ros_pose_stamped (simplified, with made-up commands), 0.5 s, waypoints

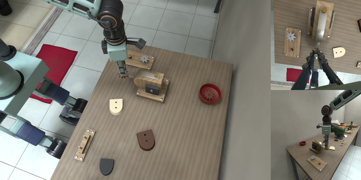R 484 213 93, 0 0 -100, 46 -89 0, 14. Base. Camera 734 -160 746, -23 41 -88, 92 38 -6
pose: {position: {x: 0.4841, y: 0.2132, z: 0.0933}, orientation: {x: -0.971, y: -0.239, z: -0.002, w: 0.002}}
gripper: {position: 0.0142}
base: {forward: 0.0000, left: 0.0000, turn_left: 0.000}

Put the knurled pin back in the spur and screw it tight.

pose: {position: {x: 0.4839, y: 0.2132, z: 0.0923}, orientation: {x: -0.971, y: -0.237, z: -0.002, w: 0.003}}
gripper: {position: 0.0364}
base: {forward: -0.0001, left: -0.0002, turn_left: 0.000}
